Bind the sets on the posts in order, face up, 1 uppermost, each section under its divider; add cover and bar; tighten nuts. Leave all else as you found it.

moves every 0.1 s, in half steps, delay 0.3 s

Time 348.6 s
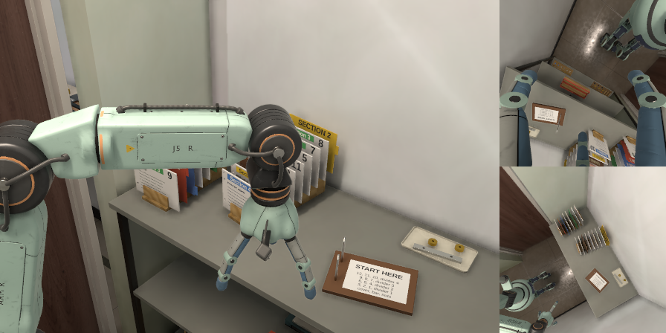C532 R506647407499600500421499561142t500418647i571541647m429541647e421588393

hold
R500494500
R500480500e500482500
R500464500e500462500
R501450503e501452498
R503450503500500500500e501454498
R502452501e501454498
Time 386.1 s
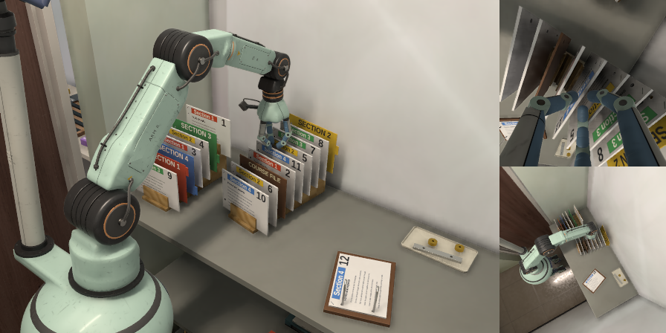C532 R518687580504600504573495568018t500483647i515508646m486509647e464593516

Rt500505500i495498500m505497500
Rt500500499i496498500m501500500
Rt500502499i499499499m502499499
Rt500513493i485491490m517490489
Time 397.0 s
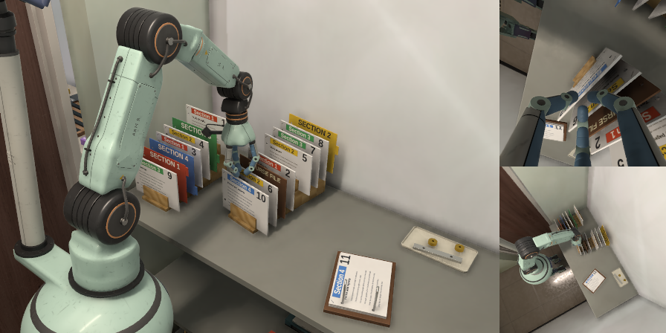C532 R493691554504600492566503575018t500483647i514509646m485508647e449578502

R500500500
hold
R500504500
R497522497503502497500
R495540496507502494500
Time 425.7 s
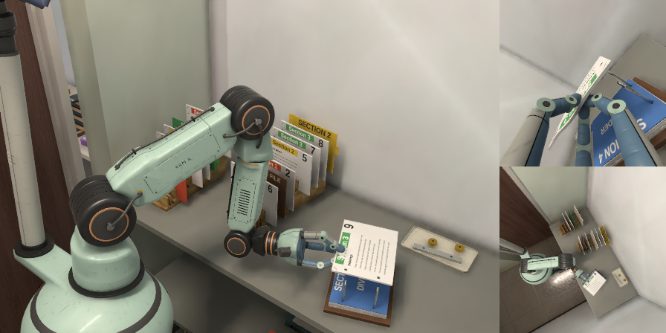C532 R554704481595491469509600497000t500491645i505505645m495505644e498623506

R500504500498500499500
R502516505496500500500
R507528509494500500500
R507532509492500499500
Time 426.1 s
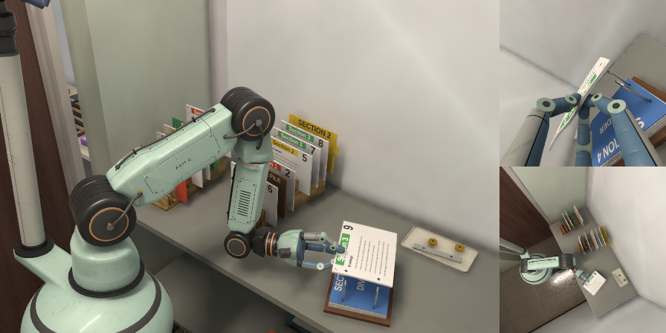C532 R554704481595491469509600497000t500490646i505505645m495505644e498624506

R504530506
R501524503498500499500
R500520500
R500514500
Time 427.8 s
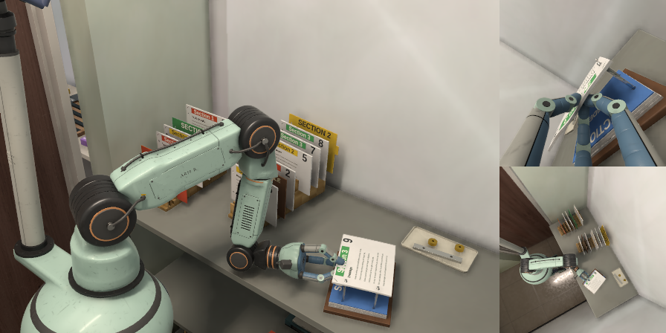C532 R555716483595489470508599492000t500490646i505505645m495505644e502637509

R500518500505500515500t500518490i480487485m517488487
R500510500t500506497i493495496m506496496
Rt500499500i501501500m499500500
Rt500497500i503502500m498501500
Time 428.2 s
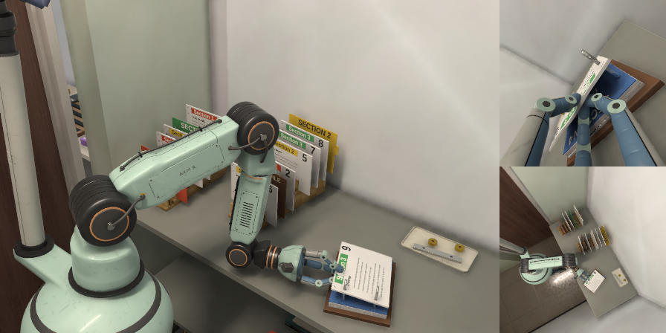C532 R555723483595505470494600497000t500490646i505505645m495505644e501633508

Rt500496500i504502500m497502500
hold
hold
Ri502501500
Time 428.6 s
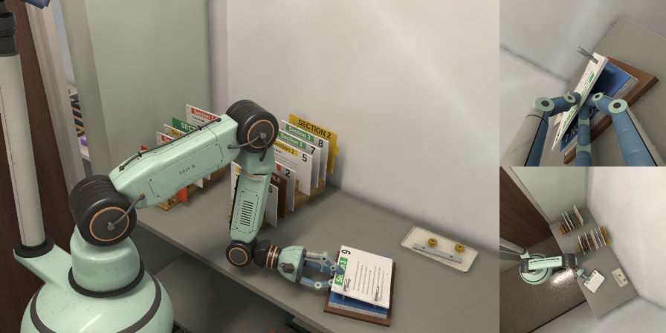C532 R555724483595507470492600497005t500488646i507506646m493506644e500633508

R499500502m499500500
R490500504
R477498508
R463492511
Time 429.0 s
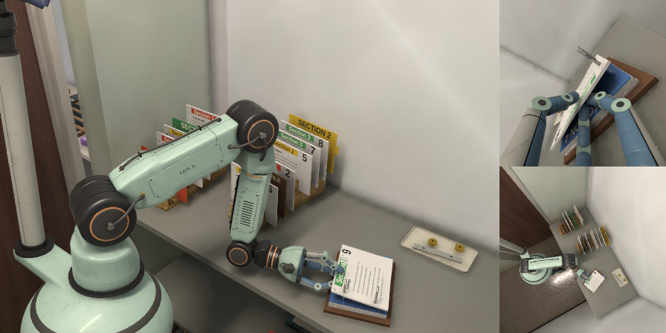C532 R555724483595507470492600497011t500485646i510508646m491508644e501633508

R454484516502502501500t500499500i501500500m499500501
R452470526507506503500i502500500m498500501
R456458533513510505500t500499500i503500501m497500502
R458446543521516507500t500499500m497501501
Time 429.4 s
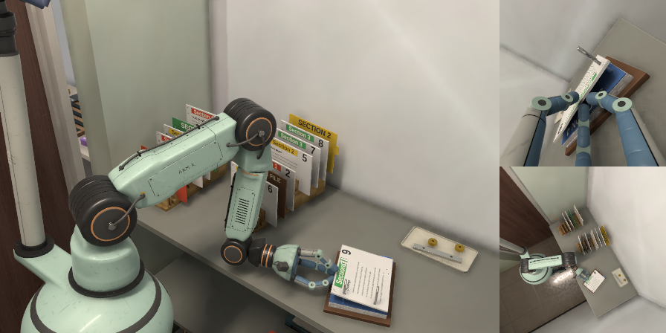C532 R549722484595508470491600497012t500485646i511508646m490508644e497631513

R464438550527522509500m497501501
R469432559532526511500
R471428564537528511500i501500500
R476426572540532513500
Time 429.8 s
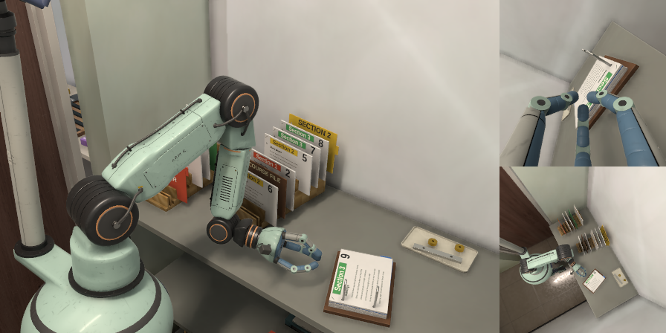C532 R539713492591516463487599511016t500484646i514508646m487508646e482613520

R483428577540534513500
R489434584540534513500
R493438590543534511500
R497444594541534511500
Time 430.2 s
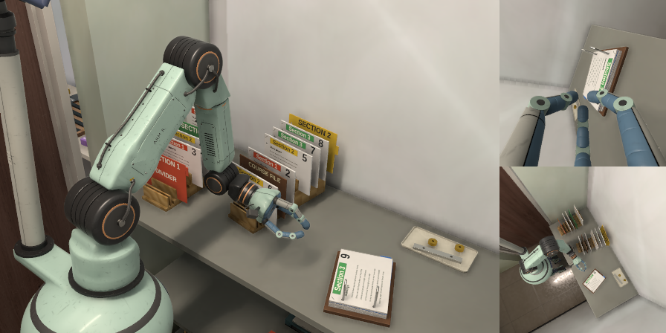C532 R533699504581533452484592537018t500483646i514508646m486509646e466595517

R501450596541536511500
R504456599541536511500
R506462600541536511500
R508468599539538510500
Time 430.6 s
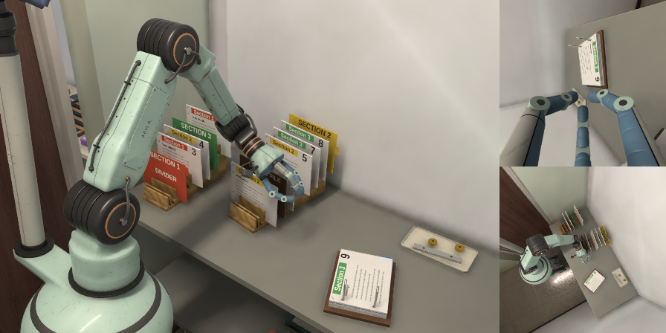C532 R530686523564556447490574566018t500483646i515508646m486509646e456586511

R511470598539538510500
R514476597540538508500
R516480596540538508500
R516486591538538507500
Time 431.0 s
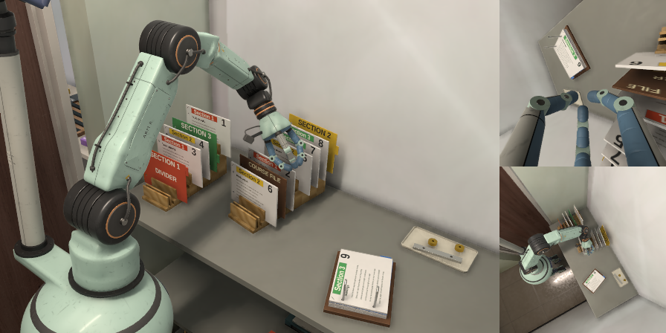C532 R530678548542578453510547588018t500483646i515508646m486509646e459590516

R518488588538538507500
R517492583537538509500
R518496577537538509500
R518498570536536508500
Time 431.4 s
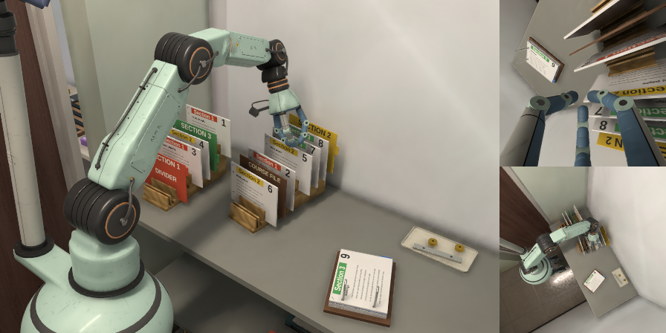C532 R532674568527590467530525592018t500483646i515508646m486509646e464598521

R517500563532534507500
R516504554530530506500
R513504547526526505500
R511504537520522504500
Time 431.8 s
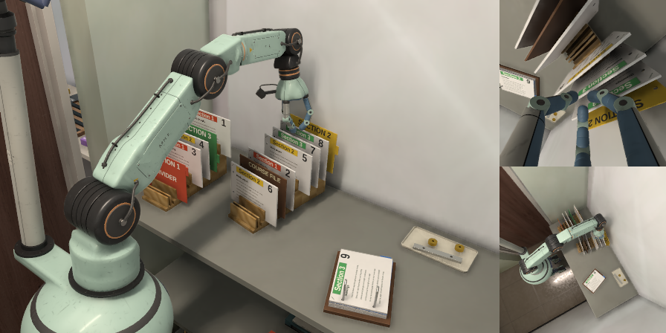C532 R535672586513598487554503584018t500483646i515508646m486509646e472609526

R508506527514516504500
R505504515508508501500
hold
hold
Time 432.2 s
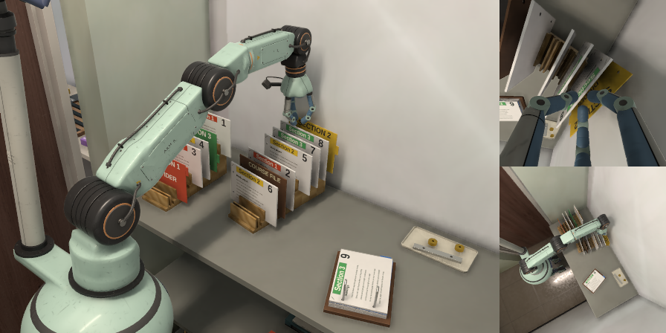C532 R537672598508600505571491570018t500483646i515508646m486509646e477619529

hold
R502522496497500503500
R504542495495502507500
R503544497496502505500
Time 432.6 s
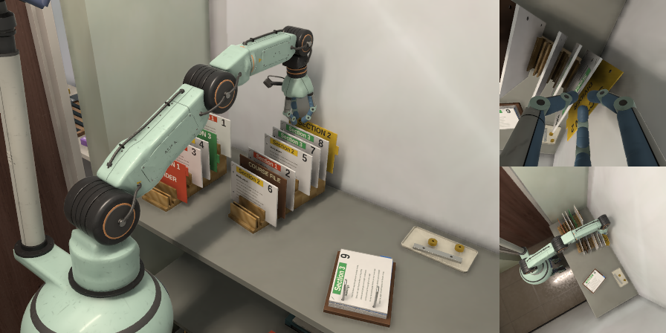C532 R538672599508599507573489568018t500483646i515508646m486509646e477618529

R503532499497500503500t500504500i496498500m504498500
R500514500
Rt500504500i496498500m504497500
R500500500t500504500i496497500m504497500
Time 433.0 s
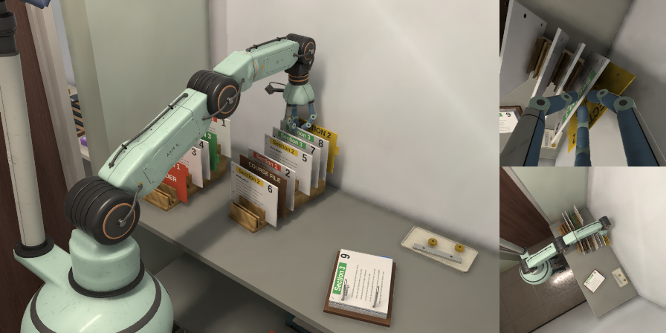C532 R538680599505600504573494568018t500484646i515508646m486509646e479624531

Rt500505500i496497500m504497500
Rt500499500i495497500m500500499
Rt500511494i486492491m515491491
Rt500523485i473484477m528483477
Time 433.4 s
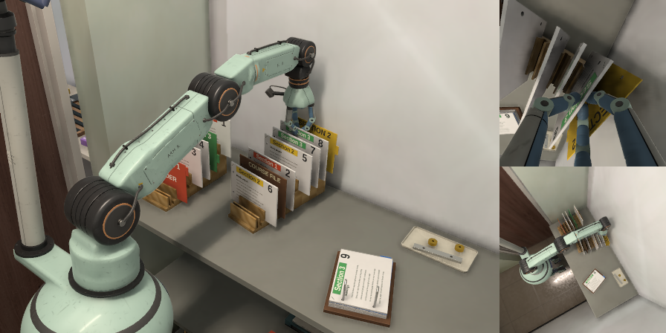C532 R538681599504600504573494568008t500488647i510506647m490506647e479624531

R500498500t500531477i466480465m534480467
R499480497i468480468m530481470
R497460497503500499500
R493440495503500497500t500529479m529480471
